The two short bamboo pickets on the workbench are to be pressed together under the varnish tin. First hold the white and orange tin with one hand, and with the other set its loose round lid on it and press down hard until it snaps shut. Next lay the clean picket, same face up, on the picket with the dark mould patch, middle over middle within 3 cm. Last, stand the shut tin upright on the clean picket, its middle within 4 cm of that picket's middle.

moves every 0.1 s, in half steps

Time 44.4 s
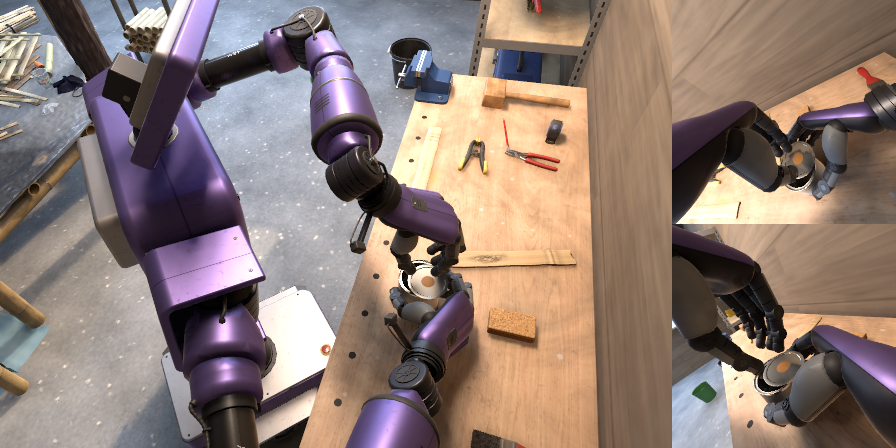C551 R534751396472550582594500533097t526520718i537642720m507644719r478640713l452642691e460676227 L535727395500600500400500499033t526449718i537392719m507388720r478394713l452388691e470643511

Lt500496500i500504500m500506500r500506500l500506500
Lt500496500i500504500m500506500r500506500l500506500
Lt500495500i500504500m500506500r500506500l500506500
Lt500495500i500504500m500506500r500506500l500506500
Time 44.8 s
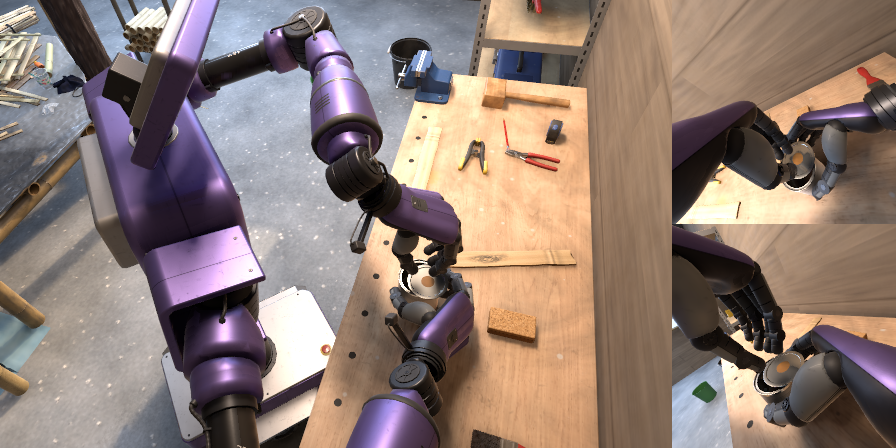C551 R534751396472550582594500533097t526519718i537642720m507644719r478640713l452641691e460676227 L535727395500600500400500499021t526443718i537397719m507396720r478401713l451395691e470643511

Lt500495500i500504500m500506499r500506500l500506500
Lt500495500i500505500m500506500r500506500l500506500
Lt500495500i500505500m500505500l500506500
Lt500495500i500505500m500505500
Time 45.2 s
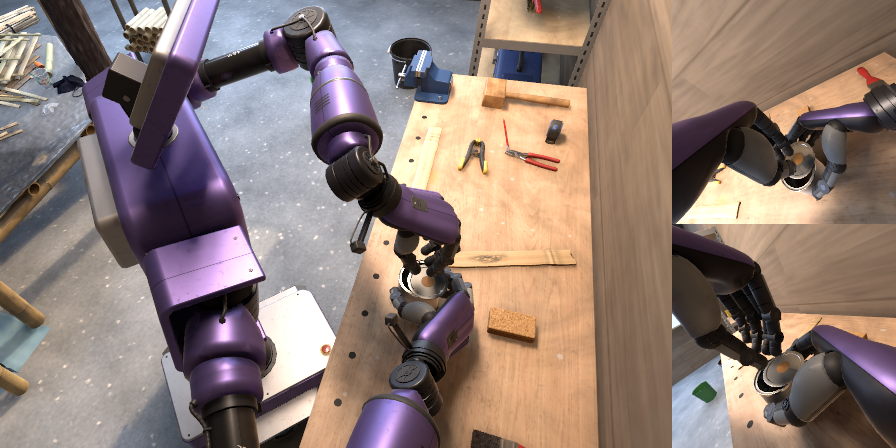C551 R534751396472550582594500533097t526519718i537642720m507644719r478640713l452641691e460676227 L535727395500600500400500499008t527437718i537403719m507403720r478408713l451403691e470643511

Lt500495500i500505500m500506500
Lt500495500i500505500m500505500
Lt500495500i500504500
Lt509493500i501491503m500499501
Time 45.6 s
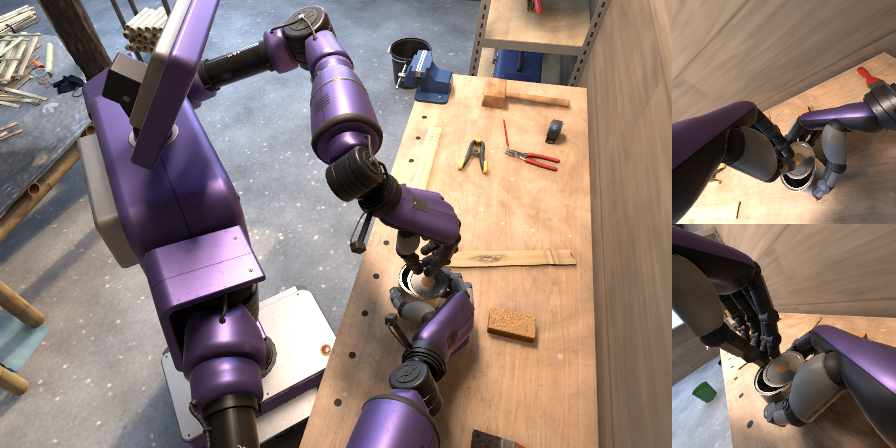C551 R534751396472550582594500533097t526519718i537642720m507644719r478640713l452641691e460676227 L535727395500600500400500499000t527431718i537408720m507408719r478408713l451404691e470643511

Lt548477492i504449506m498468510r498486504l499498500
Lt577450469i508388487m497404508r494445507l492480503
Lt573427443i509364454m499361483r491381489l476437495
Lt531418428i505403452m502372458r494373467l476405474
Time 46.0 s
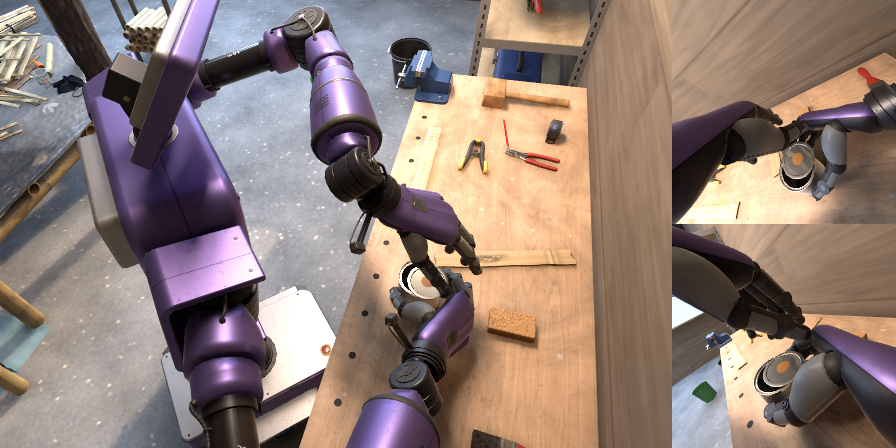C551 R534751396472550582594500533097t526519718i537642720m507644719r478640713l452641691e460676227 L535727394501600500400501498061t614370676i546277697m505288720r470318716l435361692e470643511

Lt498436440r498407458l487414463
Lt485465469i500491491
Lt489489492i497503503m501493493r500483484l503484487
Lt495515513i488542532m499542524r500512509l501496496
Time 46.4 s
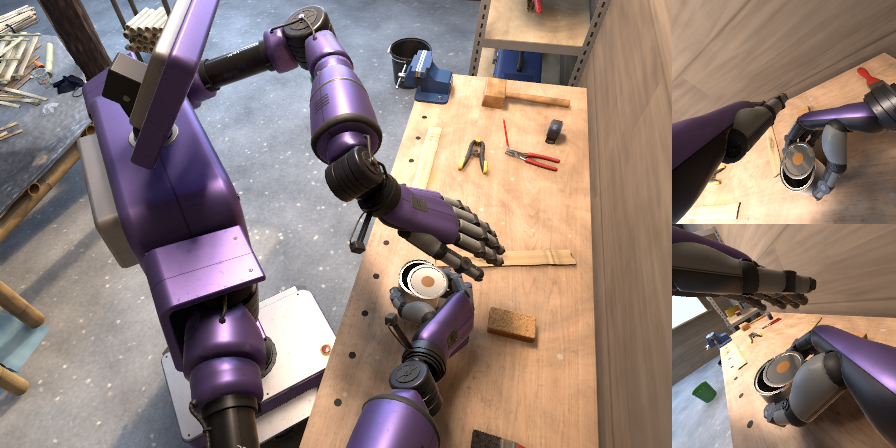C551 R534751396472550582594500533097t526519718i537642720m507644719r478640713l452641691e460676227 L535727395501600500400501499045t602322633i544258680m507242689r470252677l429294658e470643512

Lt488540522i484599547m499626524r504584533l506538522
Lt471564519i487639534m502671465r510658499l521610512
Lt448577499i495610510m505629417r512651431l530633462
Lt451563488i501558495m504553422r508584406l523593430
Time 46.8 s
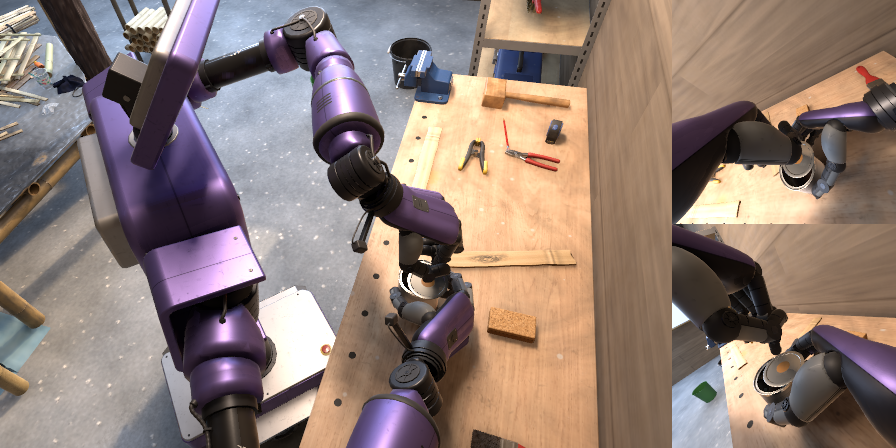C551 R534751396472550582594500533097t526519718i537642720m507644719r478640713l452641691e460676227 L535727395499600500400499499000t561397651i528402722m510421648r481425652l452424648e470644511

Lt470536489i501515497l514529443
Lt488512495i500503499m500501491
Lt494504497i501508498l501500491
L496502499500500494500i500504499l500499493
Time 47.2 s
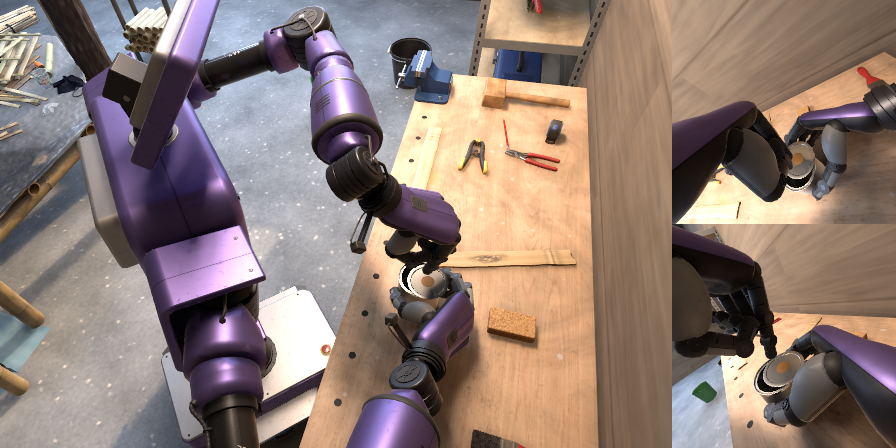C551 R534751396472550582594500533097t526519718i537642720m507643719r478640712l452641691e460676227 L535727395501600500400501499000t538421642i529412719m511424630r482429616l461433608e470643511

L494504497500502489500i500500501
L492508497499506482500i501503499
L492514497499508473500t500501500i501504499e504520530
L489518497499508470500e509544533
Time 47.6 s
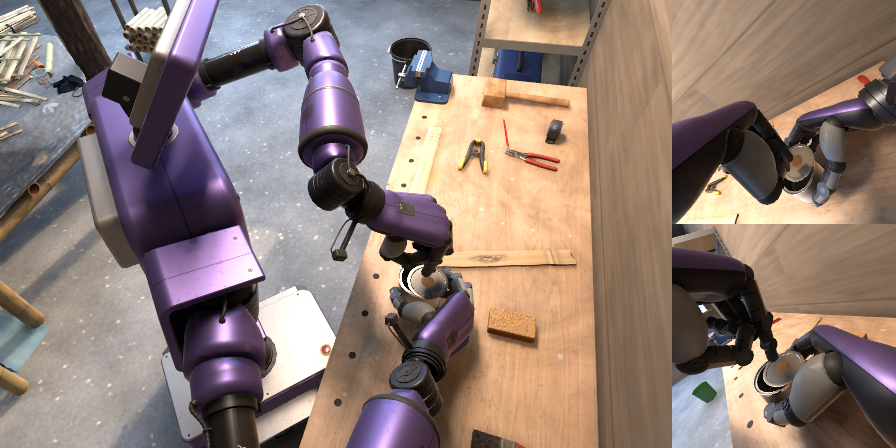C551 R534751396472550582594500533097t526519718i537642720m507644719r478640712l452641691e460676227 L535729394518598499402518503000t536423641i530415718m510424630r482429616l461432605e470643514

L487520496499510470500e514564531
L490524496500508475500e515576527
L492526494500504483500e515586521
L494526497500502494500e511576520
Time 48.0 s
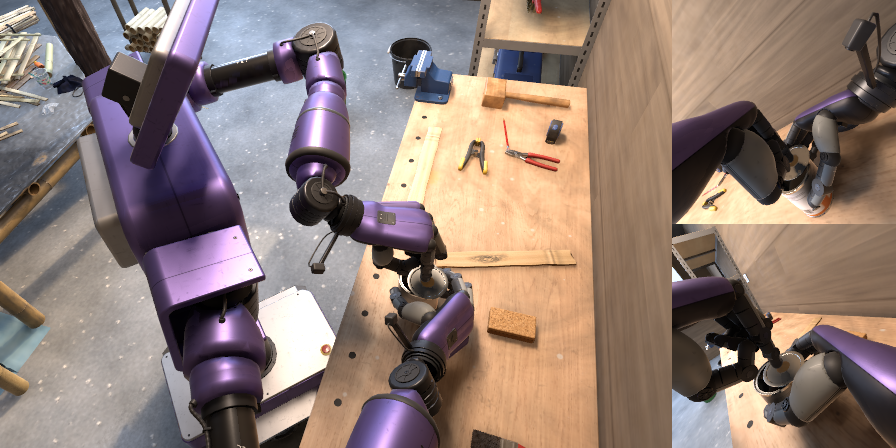C551 R534751396472550582595500533097t526519718i537642720m507644719r478640712l452641691e460676227 L534734393535594497407535508000t536423641i530416718m510424630r482429616l461432605e473657517

L499522499500500500500e507560518
L499512499e504544516
hold
hold
